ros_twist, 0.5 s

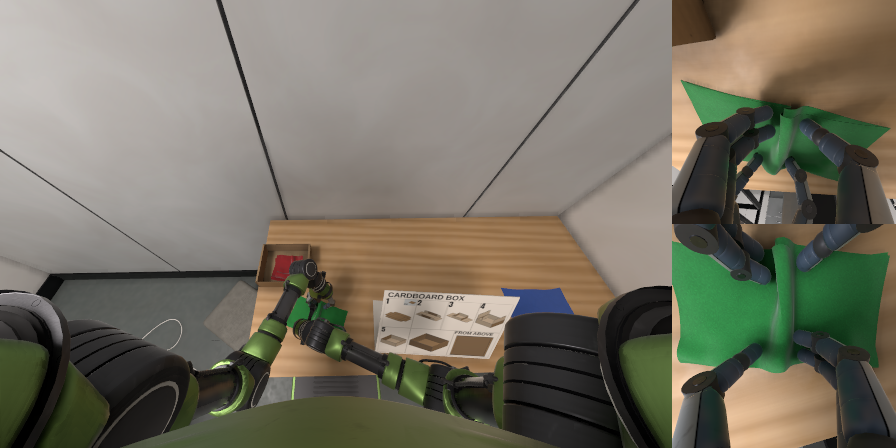R 260 88 19, 21 -11 -97, -19 -98 7, 36, tips 0 -33 145, 12 18 146, -12 22 146. L 346 67 19, -21 12 -97, -20 -98 -7, 27, tips 0 26 145, 12 -21 146, -12 -16 146. Base. Camera 102 -1 971, 56 0 -83, -1 -100 0

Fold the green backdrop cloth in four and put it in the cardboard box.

right_twist: {linear: {x: 0.000, y: -0.001, z: 0.002}, angular: {x: -0.01, y: 0.00, z: 0.00}}
right_gripper: {position: 0.030}
right_thumb: {thumb_x: 0.000, thumb_y: 0.000, thumb_z: 0.000}
right_index: {index_x: 0.000, index_y: -0.011, index_z: 0.000}
right_middle: {middle_x: 0.000, middle_y: -0.011, middle_z: 0.000}
left_twist: {linear: {x: 0.001, y: 0.001, z: 0.001}, angular: {x: 0.01, y: 0.00, z: 0.00}}
left_gripper: {position: 0.013}
left_thumb: {thumb_x: 0.000, thumb_y: -0.009, thumb_z: 0.000}
left_index: {index_x: 0.000, index_y: 0.013, index_z: 0.000}
left_middle: {middle_x: 0.000, middle_y: 0.014, middle_z: 0.000}
cmd_vel: {linear: {x: 0.000, y: 0.000}, angular: {z: 0.000}}
